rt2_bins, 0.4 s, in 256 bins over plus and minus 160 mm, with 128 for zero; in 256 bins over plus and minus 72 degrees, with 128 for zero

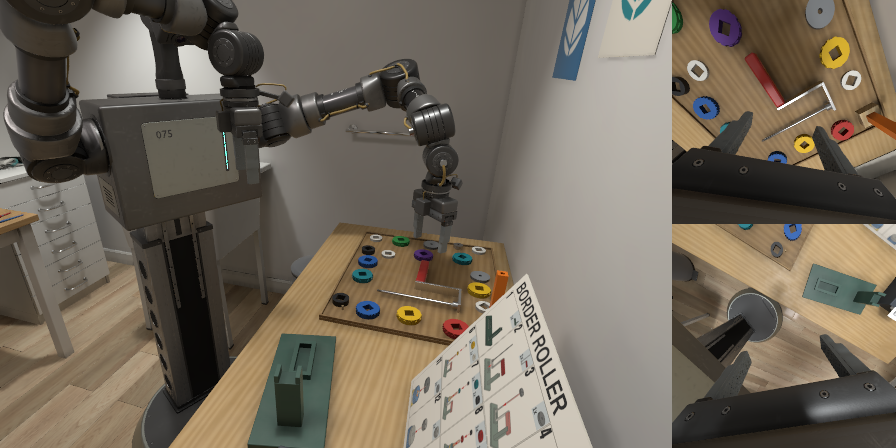R 355 5 1183, 0 0 -100, 95 -32 0, 96. L 545 394 972, 0 0 -100, 96 -29 0, 84. Camera 992 -359 1377, -66 63 -40, 69 73 1

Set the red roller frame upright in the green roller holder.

0 133 133 125 128 127 99 67 133 129 106 128 128 100 114
